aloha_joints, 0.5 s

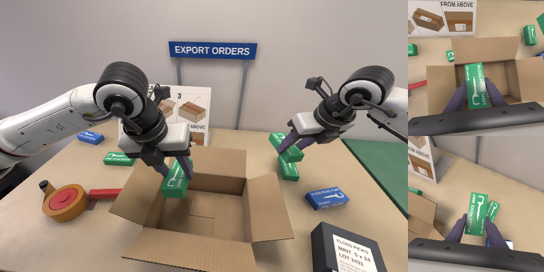R joints 73 49 -58 104 -111 91 34, 555 -239 1024, 38 9 -92, 22 -97 0, 51. L joints 79 35 -64 120 -100 100 79, 424 92 1034, 23 -16 -96, -3 -99 16, 50. Torso joints 390. Base. Head 4 38. Camera 157 6 1371, 79 5 -61, 7 -100 0
[1.376, 0.619, -1.112, 2.094, -1.749, 1.751, 1.372, 0.39, 1.269, 0.859, -1.017, 1.807, -1.935, 1.594, 0.601, 0.39, 0.390, 0.000, 0.000, 0.000, 0.068, 0.662]

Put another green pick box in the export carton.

[1.437, 0.431, -1.432, 2.132, -2.037, 1.714, 1.564, 0.36, 1.270, 0.860, -1.015, 1.808, -1.933, 1.595, 0.600, 0.36, 0.389, 0.000, 0.000, 0.000, 0.068, 0.659]
